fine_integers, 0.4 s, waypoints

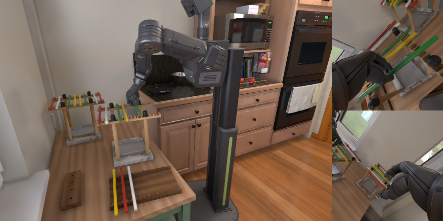R 392 -391 491, 34 19 -92, 81 44 39, 38, tips 12 13 105, 20 64 106, 5 65 106, -8 34 56, -18 33 50. L 435 28 293, -20 -3 -98, -97 -14 20, 7, tips 13 -29 104, 20 -48 105, 6 -48 105, -8 -34 48, -18 -34 44. Base. Camera 423 1023 614, -15 -93 -35, -99 17 -2
39170,-39084,49090,14800,24901,5037,3850,1208,1338,10467,2045,6435,10594,545,6461,10553,-803,3395,5564,-1762,3253,5021,43539,2821,29266,22541,-19558,-1981,701,1271,-2862,10426,1981,-4815,10532,586,-4832,10539,-821,-3426,4775,-1822,-3398,4356,0,0,0

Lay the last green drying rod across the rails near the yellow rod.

39210,-38989,49145,14790,24897,5021,3839,1219,1296,10469,2044,6392,10595,542,6369,10552,-804,3397,5574,-1742,3255,5026,43573,3018,26466,22553,-19546,-2120,0,1473,-4324,9955,1880,-4152,10329,515,-4137,10238,-826,-3437,4750,-1795,-3402,4357,1,8,-2
